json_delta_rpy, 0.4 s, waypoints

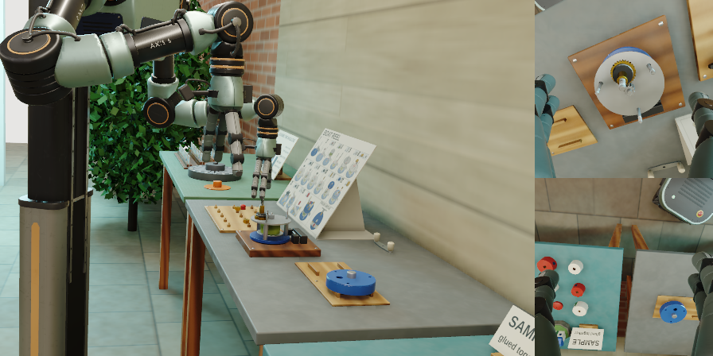R 384 -371 349, 3 0 -100, -50 87 -1, 126, tips 0 -75 146, 12 74 147, -12 74 147. L 356 306 172, 0 0 -100, 3 100 0, 126, tips 0 74 145, 12 -74 146, -12 -74 146. Base. Camera 617 -1448 519, -14 97 -18, 99 15 7

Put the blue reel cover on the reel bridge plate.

{"right": {"position": {"x": 0.1, "y": 0.0, "z": 0.0}, "thumb": {"thumb_x": 0.0, "thumb_y": 0.1, "thumb_z": 0.0}, "index": {"index_x": 0.0, "index_y": -0.1, "index_z": 0.0}, "middle": {"middle_x": 0.0, "middle_y": -0.1, "middle_z": 0.0}}, "left": {"position": {"x": 0.0, "y": 0.0, "z": 8.4}, "thumb": {"thumb_x": 0.0, "thumb_y": -1.0, "thumb_z": 0.0}, "index": {"index_x": 0.0, "index_y": 1.0, "index_z": 0.4}, "middle": {"middle_x": 0.0, "middle_y": 0.7, "middle_z": 0.4}}}
